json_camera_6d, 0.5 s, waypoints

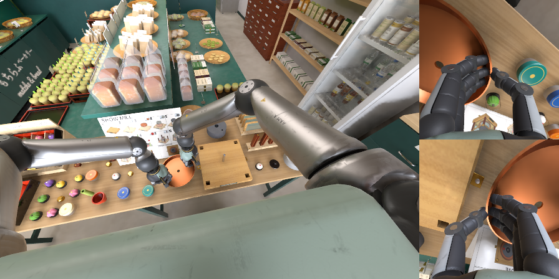R -108 121 808, 0 55 84, -77 53 -35, 0, tips 0 -9 145, 23 11 147, 0 7 146, -23 9 147. L -248 216 746, 1 56 83, -77 53 -35, 0, tips 0 8 144, 23 -10 146, 0 -7 147, -23 -12 146. Base. Camera 801, 0 -55 -83
{"right": {"position": [-0.108, 0.121, 0.808], "rotation": [0.641, 0.643, -0.419, -0.767, 0.534, -0.354], "gripper": 0.000, "thumb": [0.000, -0.009, 0.145], "index": [0.023, 0.011, 0.147], "middle": [0.000, 0.007, 0.146], "ring": [-0.023, 0.009, 0.147]}, "left": {"position": [-0.248, 0.216, 0.746], "rotation": [0.636, 0.637, -0.435, -0.772, 0.532, -0.349], "gripper": 0.000, "thumb": [0.000, 0.008, 0.144], "index": [0.023, -0.010, 0.146], "middle": [0.000, -0.007, 0.147], "ring": [-0.023, -0.012, 0.146]}, "base": [0.000, 0.000, 0.000]}

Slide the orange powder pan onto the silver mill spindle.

{"right": {"position": [0.061, 0.058, 0.735], "rotation": [0.376, 0.774, -0.510, -0.927, 0.317, -0.202], "gripper": 0.000, "thumb": [0.000, 0.002, 0.140], "index": [0.023, 0.003, 0.144], "middle": [0.000, 0.001, 0.144], "ring": [-0.023, 0.001, 0.144]}, "left": {"position": [-0.108, 0.115, 0.699], "rotation": [0.372, 0.772, -0.516, -0.928, 0.309, -0.207], "gripper": 0.000, "thumb": [0.000, -0.002, 0.139], "index": [0.023, -0.004, 0.144], "middle": [0.000, 0.001, 0.144], "ring": [-0.023, -0.005, 0.144]}, "base": [0.000, 0.000, 0.000]}
